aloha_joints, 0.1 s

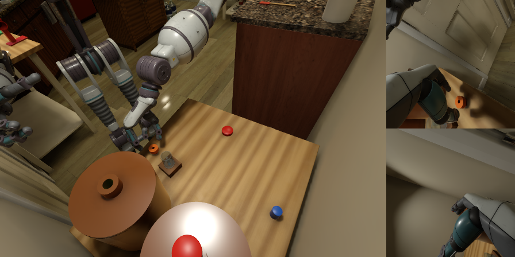R joints -30 13 18 138 88 -22 41, 411 -247 374, 56 80 21, 83 -54 -14, 119, tips 21 -14 152, 30 130 154, 6 130 155. L joints 55 39 -89 114 44 -39 -26, 463 -53 72, 37 -6 -93, 15 99 0, 35, tips 21 -20 153, 22 -96 155, 8 -54 93. Torso joints 568. Base. Camera 916 -162 628, -52 36 -77, 67 74 -11
[0.960, 0.686, -1.545, 1.988, 0.774, -0.676, -0.450, 0.29, 0.021, -0.020, 0.153, 0.022, -0.096, 0.155, 0.008, -0.054, 0.093, -0.518, 0.233, 0.310, 2.415, 1.537, -0.383, 0.719, 1.00, 0.021, -0.014, 0.152, 0.030, 0.130, 0.154, 0.006, 0.130, 0.155, 0.568, 0.000, 0.000, 0.000]

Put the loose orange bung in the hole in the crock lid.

[0.955, 0.684, -1.549, 1.974, 0.773, -0.665, -0.458, 0.29, 0.022, -0.021, 0.153, 0.022, -0.096, 0.154, 0.008, -0.054, 0.093, -0.518, 0.233, 0.310, 2.415, 1.536, -0.382, 0.720, 1.00, 0.021, -0.014, 0.152, 0.030, 0.130, 0.154, 0.006, 0.130, 0.155, 0.568, 0.000, 0.000, 0.000]
